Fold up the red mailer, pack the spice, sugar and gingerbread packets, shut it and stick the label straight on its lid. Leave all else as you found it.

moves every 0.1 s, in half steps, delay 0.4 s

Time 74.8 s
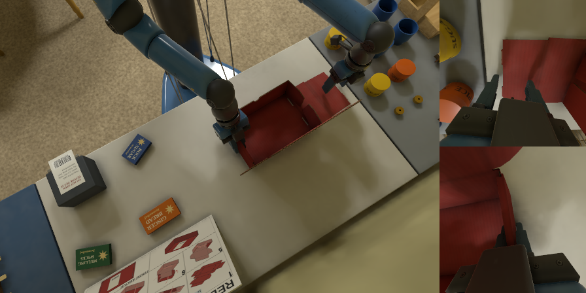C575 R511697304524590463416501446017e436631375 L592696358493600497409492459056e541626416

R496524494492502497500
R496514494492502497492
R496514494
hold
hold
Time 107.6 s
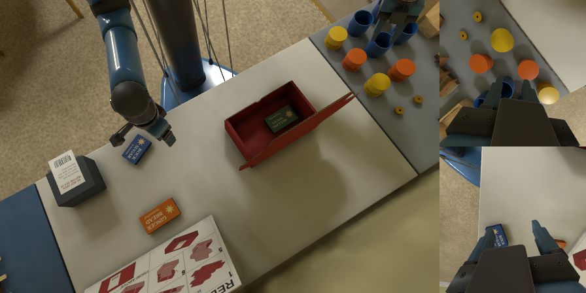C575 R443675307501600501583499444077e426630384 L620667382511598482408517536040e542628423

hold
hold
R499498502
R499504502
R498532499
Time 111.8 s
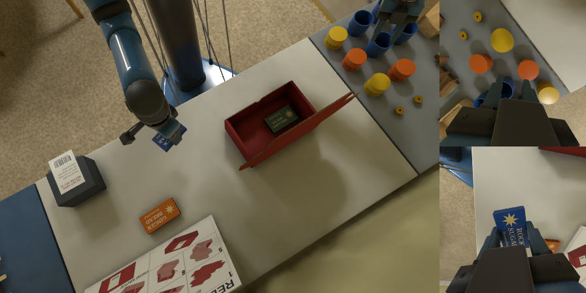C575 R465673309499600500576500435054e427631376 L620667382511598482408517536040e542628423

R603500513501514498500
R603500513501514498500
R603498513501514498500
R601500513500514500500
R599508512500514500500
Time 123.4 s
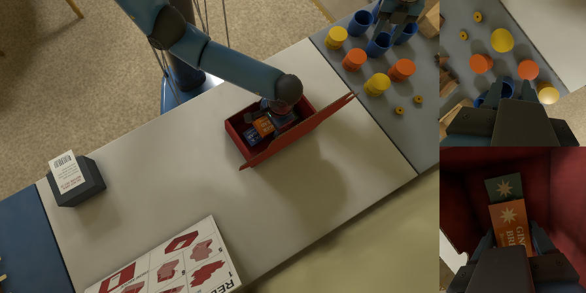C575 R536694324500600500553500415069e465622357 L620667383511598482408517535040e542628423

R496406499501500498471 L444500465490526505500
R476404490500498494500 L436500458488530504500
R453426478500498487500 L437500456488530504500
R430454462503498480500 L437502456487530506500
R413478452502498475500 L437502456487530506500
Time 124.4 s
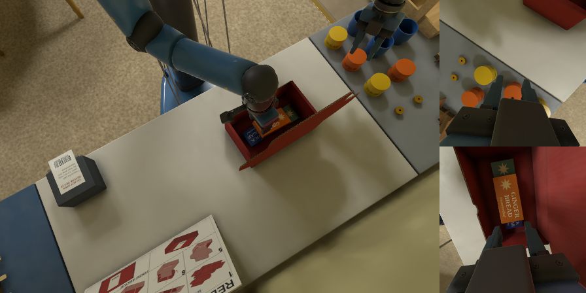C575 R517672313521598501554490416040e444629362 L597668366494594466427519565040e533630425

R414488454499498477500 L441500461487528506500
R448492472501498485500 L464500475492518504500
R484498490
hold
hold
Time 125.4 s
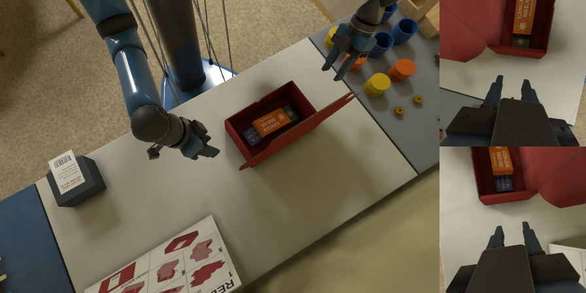C575 R490668298547588503552476418040e431631368 L579668353477588459449524582040e529630425

R499458502e499456502 L500458500e500456500
R499458502e499458502 L499458502e500458500
R500466500e499464502 L499466502e500464500
R500482500e499480502 L500482500e500480500
hold
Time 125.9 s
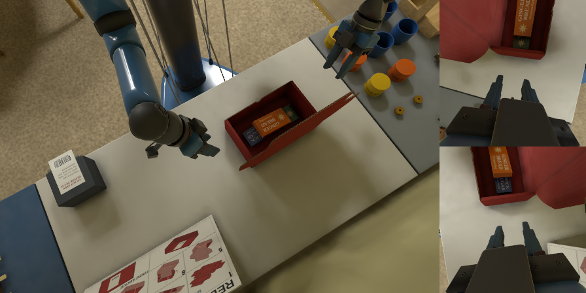C575 R490662298547588503552476418040e431624368 L579661353477588459449524582040e529624425

hold
L500498500
hold
R500498500 L500498500
R505480479506498494500 L517482487499502510500
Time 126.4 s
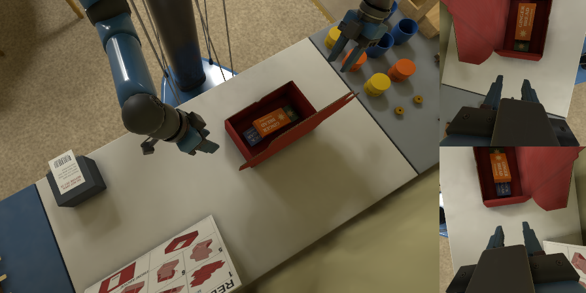C575 R490657298547588503552476418040e431620368 L579657353477588459449524582040e529619425

R513456448518496485500 L541458465496504524500
R528452429526496485500 L551452443501504530500
R543460428529496495500 L547460429508504528500
R557474437530498504500 L530474422517502525500
R565486450530500512500 L516488421525500521500
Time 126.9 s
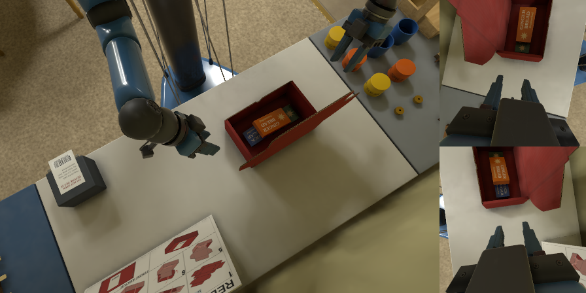C575 R491652293551585509552478417040e434619360 L583652350469585458448521583040e537617420

R546494471520500511500 L506494445519500513500
R518496491 L500494481
hold
hold
hold
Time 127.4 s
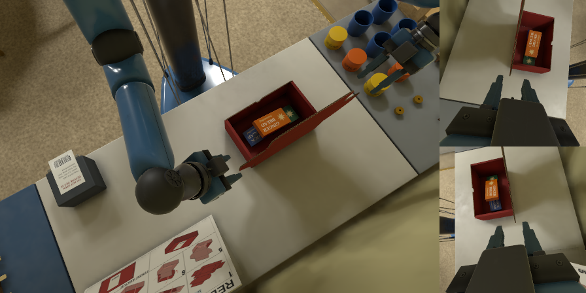C575 R506646277548582532553502415040e446607332 L591647330450582472447497585040e559604399

L501502498
hold
R501502496
hold
hold
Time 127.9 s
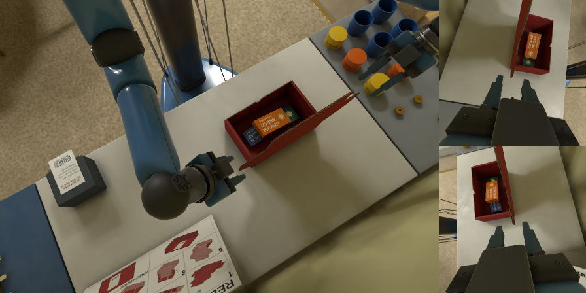C575 R506646278548582532553502415040e446607332 L590646331450582471447497585040e559604399

hold
hold
R512524508 L485522493
R526546517 L473544485
R531550521 L468552483
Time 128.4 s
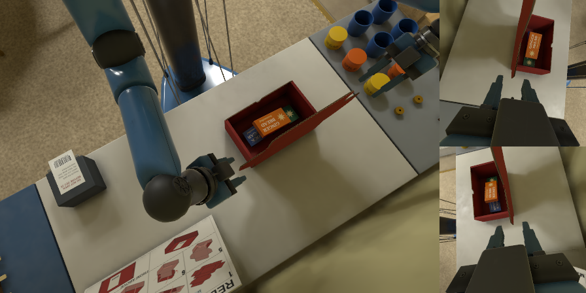C575 R506646277548582532553502415040e447607332 L590646331450582471447497585040e559604399

R526544517 L472546484
R515528511 L482526492
L494506498
hold
R499498502499500502460 L500498500500500500460
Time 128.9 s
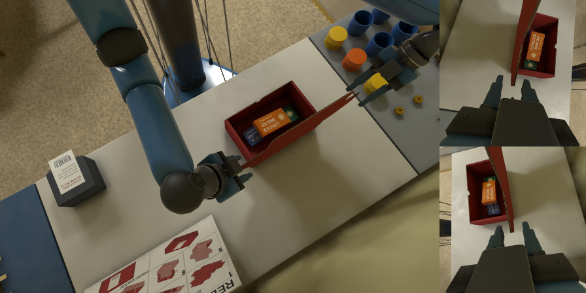C575 R512657281548582532553502415040e448608334 L584657327450582472447497585040e555605399

hold
R500500500
hold
hold
hold
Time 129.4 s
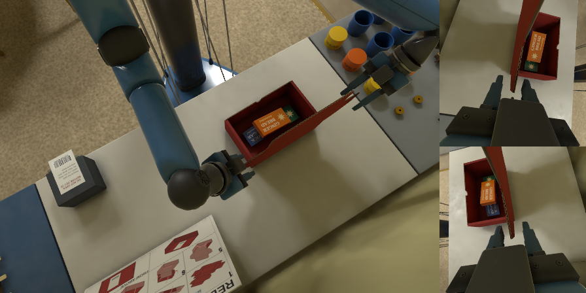C575 R513658282547582532553502415040e449608335 L583657327450582472447497585040e555605398

hold
hold
R500498500500504500500 L499500502500498500500
R496498505500516500500 L496500505501486498500
R494498513500528500500 L492500512501472498500
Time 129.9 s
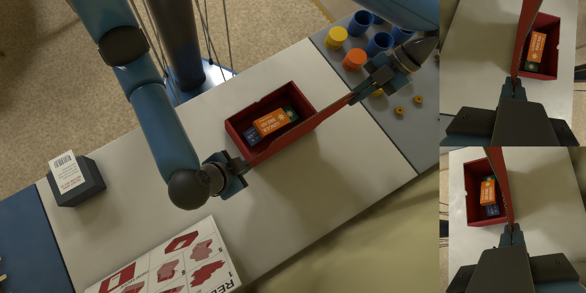C575 R512658282547582532553502415006e449608335 L583657327450582472447497585006e555605398

R492498516500532500500 L489500515500466500500
R494498517500534500500 L489498515500466500500
R497498516500534500500 L487498513501466498500
R497498516500534500500 L489500509501466498500
R499500516500534500500 L487502508502466501500
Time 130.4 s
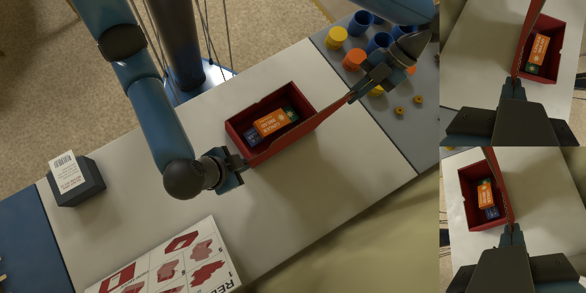C575 R511658284552582523537502407006e445612342 L582657328456582463433497574006e549610405

R501500517500534500500 L485500508502466501500
R501498517500534500500 L483500507501466498500
R503498518499534502500 L482500504501466498500
R504498518497534501500 L482500504501466498500
R504500518498532499500 L482500504501468498500
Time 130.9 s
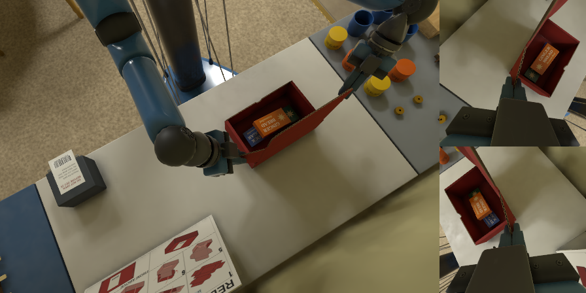C575 R510657288557582503501503400006e439617355 L579657332472583451411497545006e538616415

R505500516500532500500 L482500503500468500500
R505500516498534499500 L482502503498466499500
R504502518493532496500 L480504504493468496500
R502506524490530492500 L478506509490470492500
R502506526486528491500 L477508511486470491500
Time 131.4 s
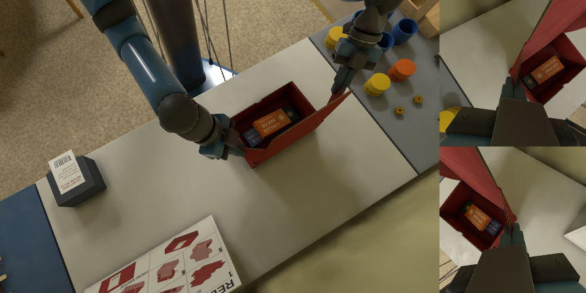C575 R511657292554583486472502404006e434619366 L575657333489583445402498517006e528619423

R500508525484528490500 L477510511484472492500
R501510523487528489500 L478510509483472494500
R503510522487528487500 L478510508483472494500
R504510520488528485500 L481512506483472494500
R504512520488528485500 L481514506483472494500
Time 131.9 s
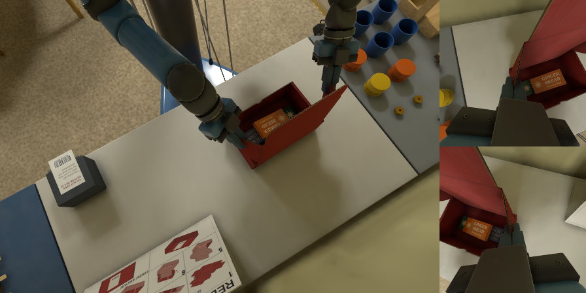C575 R511659299552575459442495418006e425620378 L569659335513575436401504484006e516620437

R504512520488526485500 L481514506482472496500
R504514520489526484500 L481516506482472498500
R506514519491528484500 L482516504482474498500
R505514516489526484500 L484516505480476497500
R502516513485516482500 L487518506479484493500
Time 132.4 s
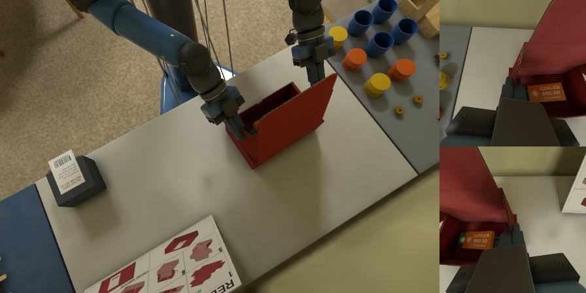C575 R512662304548563439424496435006e416619382 L564662337534564430409504460006e511618450

R496518511482506484500 L491520508479494489500
R494520511481502487500 L494520511479498489500
R495518509482500490500 L494518511482498490500
R496516507486500491500 L496518507484498490500
R496516507486500491500 L496518505484500490500
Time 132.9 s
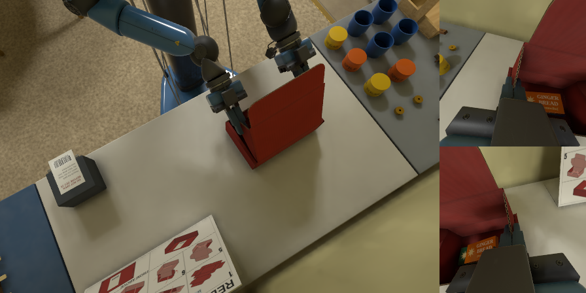C575 R512667308546543422413502450006e413618380 L560666339550543425417499444006e513616457

R496518505484500490500 L498520506486500491500
R496518505482500490500 L498520506484500490500
R496518505484500490500 L498520506482500490500
R499512504490500492500 L497514501487500494500
R502504501
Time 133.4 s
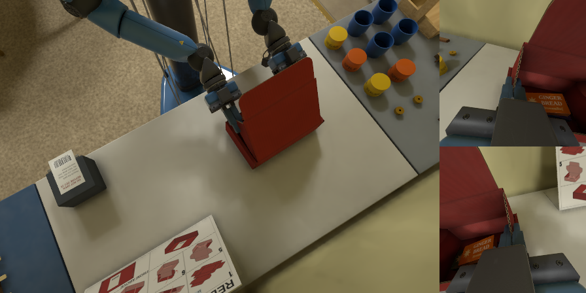C575 R511671310549525417414502449006e414619379 L559671341553526419417498445006e515616457

R503500499500500500500
L500500500
hold
R500500500500500500520
hold
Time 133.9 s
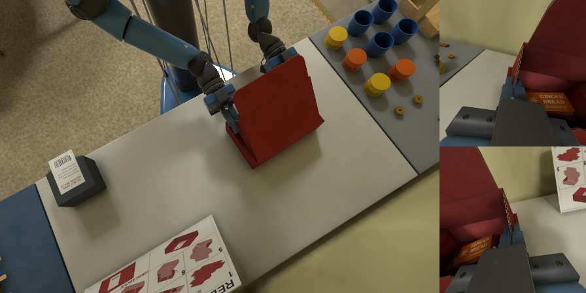C575 R510674311551517415414503449006e417619377 L558673341554517418417497445006e516617454

hold
hold
hold
hold
hold
R486494523
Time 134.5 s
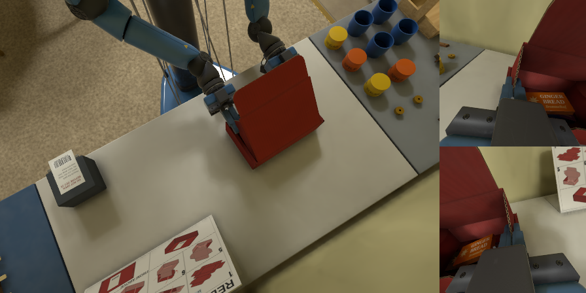C575 R510674311551517415414503449026e416619377 L558673341554517418417497445006e516617454

R467486554
R460480556506500508500
R468474538515500520500
R475470523520500528500
R480470516523500531500
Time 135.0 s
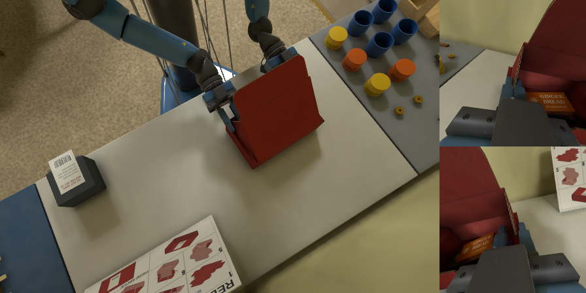C575 R507672317551517415414503449026e411618377 L558673341554518418417497445006e516617455

R482470511521498530500
R482468509519496532514
R484464505515492532500
R485460499512486534500
R487458494508482532500
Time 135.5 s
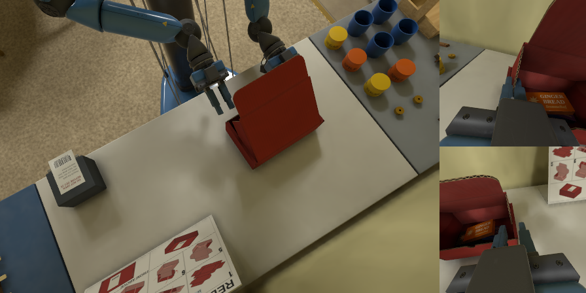C575 R499663324542547422416489447026e398615377 L558673341554518418417497445006e516617454

R491456489504478531500
R492456487501476530500
R492454485501476530500
R492456485501476530500
R494456485501476528540
